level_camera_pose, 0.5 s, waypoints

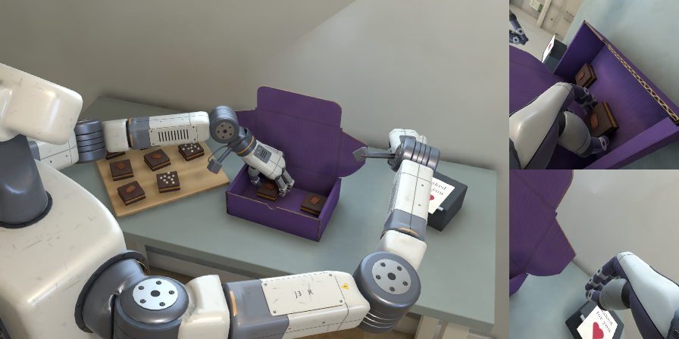R 308 850 996, 6 94 34, 13 -34 93, 0, tips 15 42 124, 21 53 126, 4 52 125, -13 51 121, -28 53 109. L 31 992 1070, 11 97 24, -91 0 41, 49, tips 15 -15 124, 24 -78 125, 6 -79 125, -10 -41 63, -21 -40 57. Camera 1835, -1 66 75, 100 1 0
R577713499506594534513466593000t500500500i500500500m500500500r500500500l500500500 L508748518511597524409500541049t500500500i500500500m500500500r500500500l500500500

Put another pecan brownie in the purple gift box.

Rt500504499i500497498m500499500 L508748518511597524409500541061t500506500i500494500m500494500r500500501l500500502
